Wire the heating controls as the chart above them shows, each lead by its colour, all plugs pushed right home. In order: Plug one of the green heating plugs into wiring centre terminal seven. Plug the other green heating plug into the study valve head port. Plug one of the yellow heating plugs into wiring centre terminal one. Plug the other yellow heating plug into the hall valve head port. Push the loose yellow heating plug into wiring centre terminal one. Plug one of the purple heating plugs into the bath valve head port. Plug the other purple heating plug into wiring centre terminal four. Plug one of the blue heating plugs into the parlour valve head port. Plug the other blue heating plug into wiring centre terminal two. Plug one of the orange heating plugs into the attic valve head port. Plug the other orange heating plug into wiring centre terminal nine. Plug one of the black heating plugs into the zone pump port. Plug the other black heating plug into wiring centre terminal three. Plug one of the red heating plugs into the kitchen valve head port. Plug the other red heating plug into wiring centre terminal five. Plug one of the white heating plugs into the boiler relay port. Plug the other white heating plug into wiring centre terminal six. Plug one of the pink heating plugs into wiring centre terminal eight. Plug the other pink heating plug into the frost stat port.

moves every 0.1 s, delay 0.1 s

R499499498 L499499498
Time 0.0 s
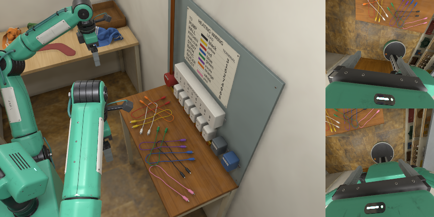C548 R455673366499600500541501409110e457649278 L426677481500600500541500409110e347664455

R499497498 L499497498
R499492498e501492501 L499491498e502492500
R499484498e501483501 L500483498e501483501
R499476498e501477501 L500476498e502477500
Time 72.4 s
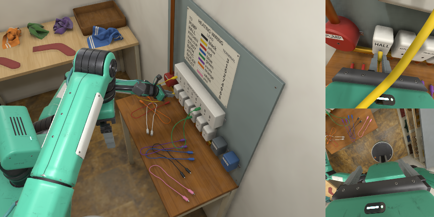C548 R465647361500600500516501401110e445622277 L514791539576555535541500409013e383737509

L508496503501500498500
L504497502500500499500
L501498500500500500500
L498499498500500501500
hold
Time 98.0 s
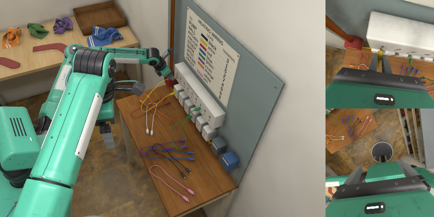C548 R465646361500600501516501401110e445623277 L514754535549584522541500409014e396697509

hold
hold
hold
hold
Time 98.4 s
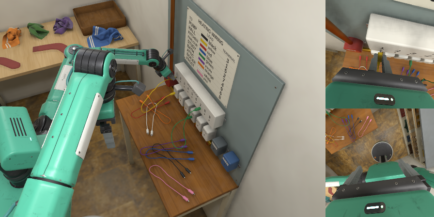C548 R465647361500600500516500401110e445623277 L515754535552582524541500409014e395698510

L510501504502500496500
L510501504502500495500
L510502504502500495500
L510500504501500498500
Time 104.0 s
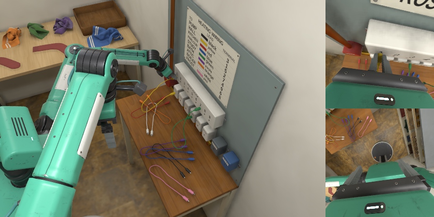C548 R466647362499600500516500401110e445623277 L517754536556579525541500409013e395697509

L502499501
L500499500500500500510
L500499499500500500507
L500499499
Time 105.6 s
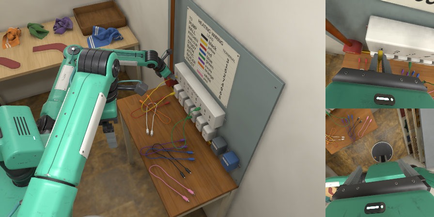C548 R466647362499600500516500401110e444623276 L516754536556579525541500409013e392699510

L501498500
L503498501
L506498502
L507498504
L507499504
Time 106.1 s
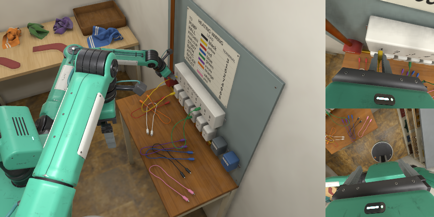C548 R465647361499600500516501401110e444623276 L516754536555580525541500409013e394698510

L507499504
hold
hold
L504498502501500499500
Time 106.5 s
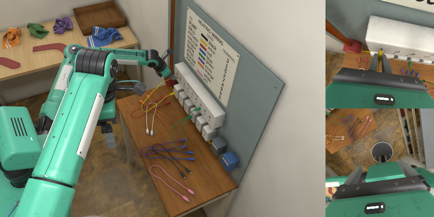C548 R465647361499600500516500401110e445623277 L516754536555580524541500409013e395697510

L502498501500500501500
L499498499499500502500
L497498498499500502500
Le501504501
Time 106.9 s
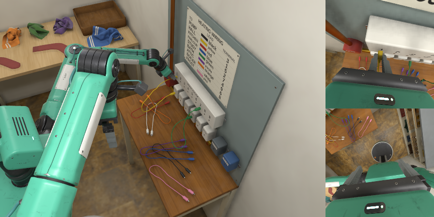C548 R466647362499600500516500401110e445623277 L516754536553582523541500409013e395697510

L498498498500500501500
hold
hold
hold
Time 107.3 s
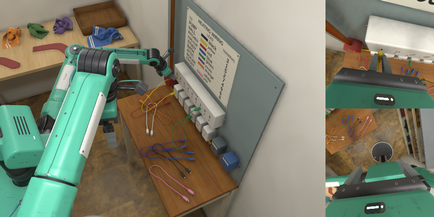C548 R466647362499600500516500401110e444623276 L516754536552582523541500409013e395698510

L499499498
L499499499500500500517
hold
L499498499
hold
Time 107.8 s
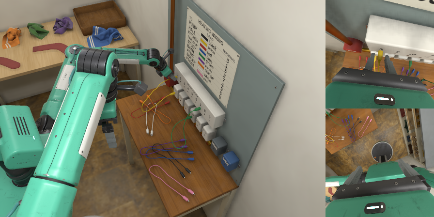C548 R466647362499600500516500401110e444623276 L515754536552582523541500409030e395698510

hold
hold
hold
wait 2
Le504491498
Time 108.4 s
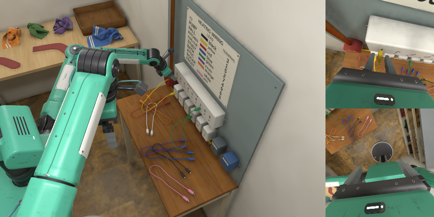C548 R466647362499600500516500401110e444623276 L515754536552582523541500409030e395698510

Le506486497
L500498498e506484496
Le507484496
L498497498e506484496
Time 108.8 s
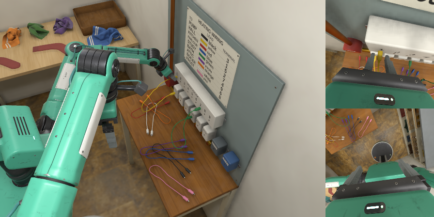C548 R466647362499600500516500401110e444623276 L516754536552582523541500409030e396692508

L487490496e490493499
L474484493
L461486501500499499500
L455494513501497498500
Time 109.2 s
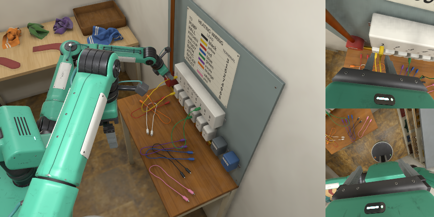C548 R466647362499600500516501401110e444623276 L507749535552582524541500409030e385696510

L454504524501497498500
L456511528501497498500e468594497
L460520528501497498500e478590489
L461527528502496499500e483572485
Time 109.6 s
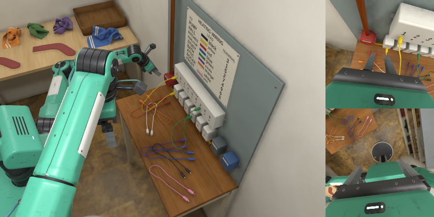C548 R466647362499600500516500401110e444623276 L489753546555579527545499411030e371732509

L469536523502496499500e486551485
L477545517501496499500e487535487
L487551511501496500500e491526489
L495553506501497500500e496520492
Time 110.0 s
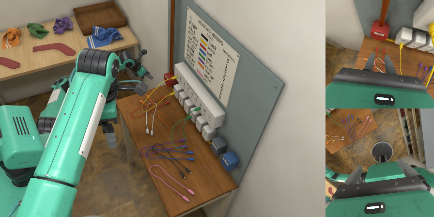C548 R466647362499600500516500401110e444623276 L480771554554578531549500413030e366749503

L500554503501497500500
L501554502500497500500
L505552503500497500500
L509548505
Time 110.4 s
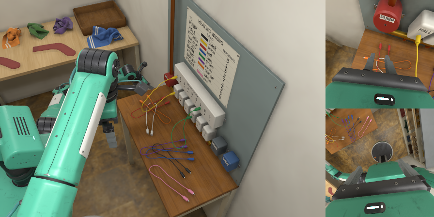C548 R466647362499600500516500401110e444623276 L481791556553578533553500415030e366755501

L515544507
L521538509
L524532509
L523525508
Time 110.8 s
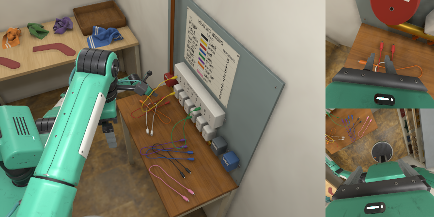C548 R466647362499600500516500401110e444623276 L488810560552578533553500415030e374762499

L514514505
hold
hold
hold
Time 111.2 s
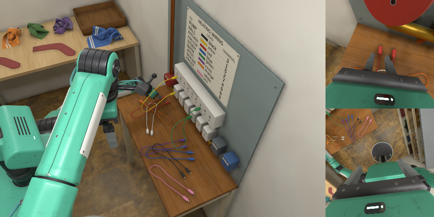C548 R466647362499600500516500401110e444623276 L493815562552578533553500416030e383766497

hold
hold
L507505504500499500497
L514511508500498500500
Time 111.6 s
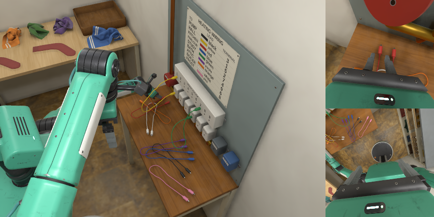C548 R466647362499600500516500401110e444623276 L493816562552578534554500416029e383766497

L516515507
L511515505
L506514503
L502511501
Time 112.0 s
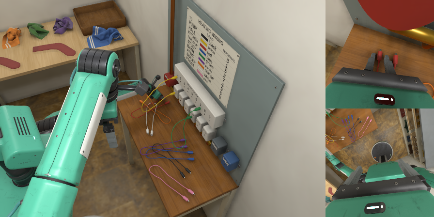C548 R466647362499600500516500401110e444623276 L499823566552578534555500416027e394770495

L500506499
hold
hold
hold
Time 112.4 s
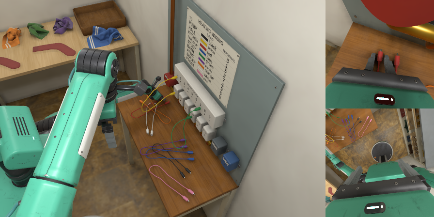C548 R466647362499600500516500401110e444623276 L499825566552578535555500417027e395771494

L500501499500500500473
hold
hold
hold
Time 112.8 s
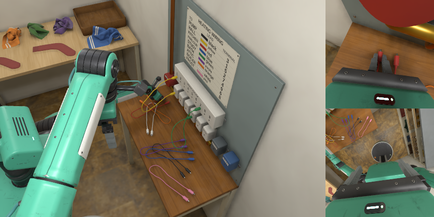C548 R466647361499600500516501401110e444623276 L500825566552578535555500416013e395771494

hold
hold
hold
L493486502500499500500
L487473506500497500500
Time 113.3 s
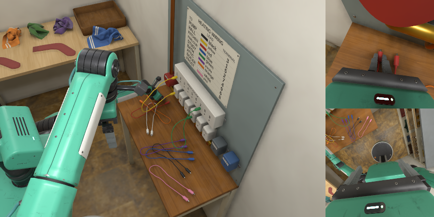C548 R466647362499600500516500401110e444623277 L500824566552578534555500416013e394770495

L481468514500491500500
L475475520500485500500
L473480525501482500500
L472484527501481500500
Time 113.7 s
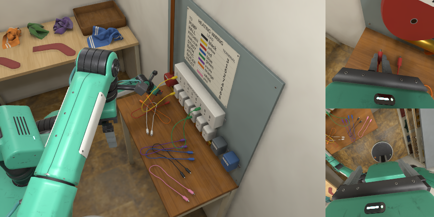C548 R466647362499600500516500401110e444623276 L493815571548578540565500424013e389766497

L470486525500481500500
L466487522500480500500
L462487519500480500500
L459488515500481500500
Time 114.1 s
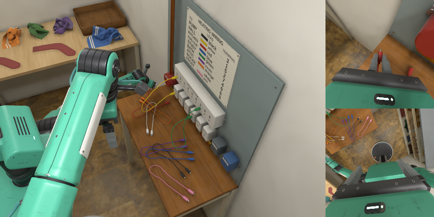C548 R466647362499600500516500401110e444623276 L480809582535578552583500444013e385764499

L457488513501481500500
L456488511501481501500
L455487508500481501500
L456486504500482500500
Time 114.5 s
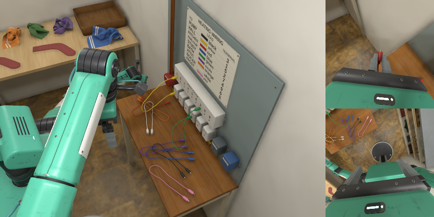C548 R466647362499600500516500401110e444623276 L463805588520578560595500469013e377761500

L459486501500484500500
L465487499500486500500
L478491498
L492496498500497501500
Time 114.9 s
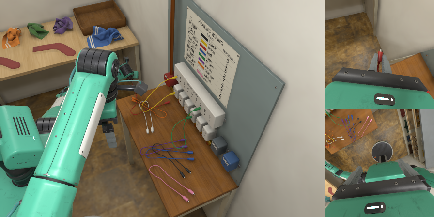C548 R466647362499600500516500401110e444623276 L447800590506578562600499492013e369760499

hold
hold
hold
hold
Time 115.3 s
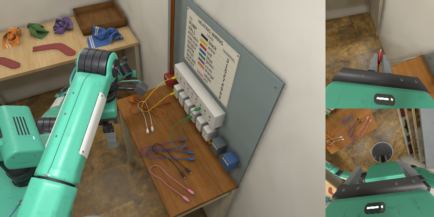C548 R466647362499600500516500401110e445623276 L445799590503578562600500495013e368760499

hold
hold
hold
L492486493
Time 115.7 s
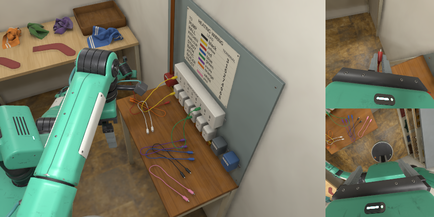C548 R466647362499600500516500401110e444623276 L445799589504578562600500494013e368760499

L483472486
L478461482
L477459480e478498494
L480458479500501500500e481497495
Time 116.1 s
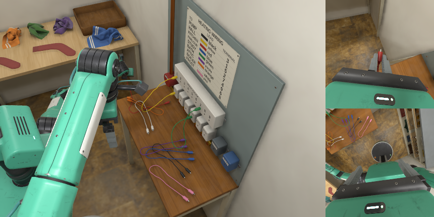C548 R466647362499600500516500401110e444623276 L440790585504578563600500494013e362760497

L485458478500502500500e485498496
L491458477500502500500e491498498
L496459476500503500500e495496500
L501460475500504500500
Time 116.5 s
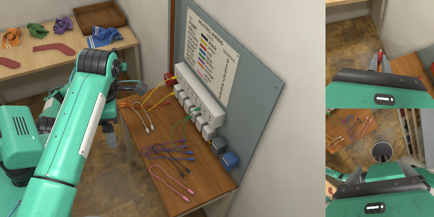C548 R466647362499600500516500401110e445623276 L433773576506578563600499492013e355760495

L504461475500504500500
L505462476499505500500
L506462476499505500500
L507464478500505501500
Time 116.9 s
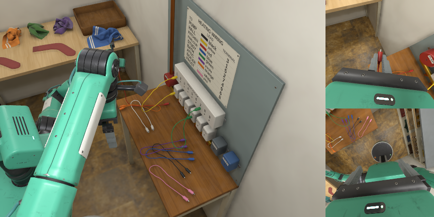C548 R466647362499600500516500401110e445623276 L435758567510578562599499485013e355758496

L509466480500504501500e505486509
L509468482500504500500e507483510
L510469483500505500500
L510471484500505500500
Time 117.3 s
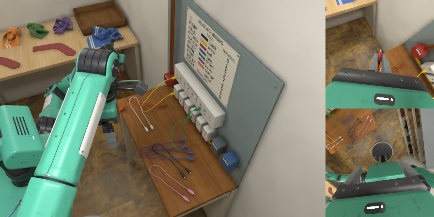C548 R466647362499600500516500401110e445623276 L439743558514578561598500478013e358751500

L509475486500504500500
L505484491
L501493495
hold
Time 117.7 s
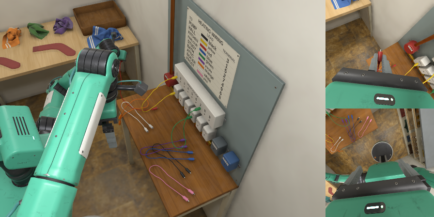C548 R466647362499600500516500401110e445623276 L442734553516578560596500474013e361747502

hold
hold
hold
hold
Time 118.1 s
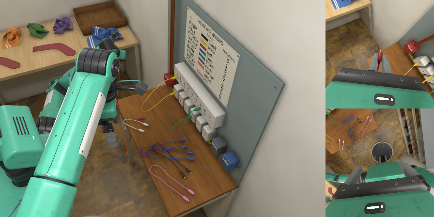C548 R466647362499600500516500401110e445623276 L442734553516578560596500474013e361747502

hold
hold
hold
hold
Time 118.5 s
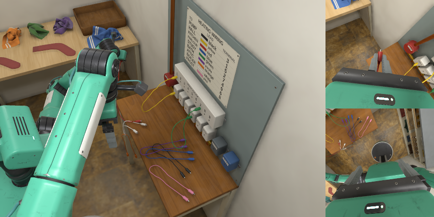C548 R466647362499600500516500401110e445623276 L442734553516578560596500474013e361747502

hold
hold
hold
hold
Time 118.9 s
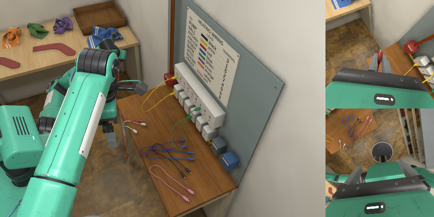C548 R466647362499600500516500401110e445623276 L442734553516578560596500474013e361747502

hold
hold
hold
hold
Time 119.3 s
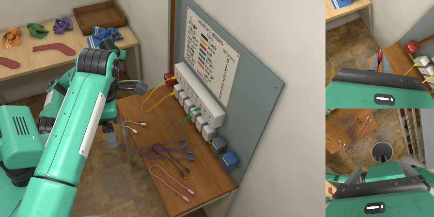C548 R466647362499600500516500401110e445623276 L442734553516578560596500474013e361747502

hold
hold
hold
hold
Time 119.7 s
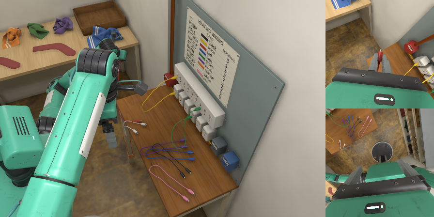C548 R466647362499600500516500401110e445623276 L442734553516578560596500474013e361747502

hold
hold
hold
hold
